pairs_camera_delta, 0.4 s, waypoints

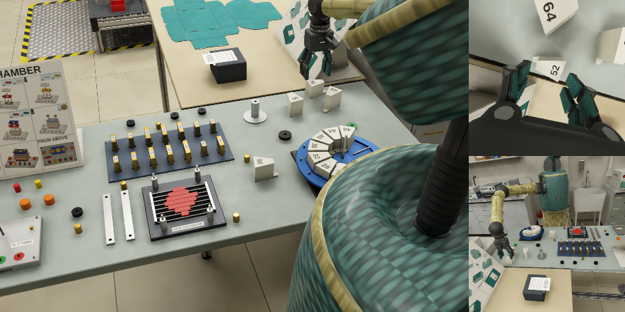R 272 -287 1603, 2 77 64, -96 19 -20, 66. Base. Camera 899, -1 -77 -64

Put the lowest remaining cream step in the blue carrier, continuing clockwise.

position x=+0 y=+27 z=+21 rotation rx=+0.0 ry=-0.4 rz=-0.3 | base forward=+0 left=+0 turn_left=+0.0
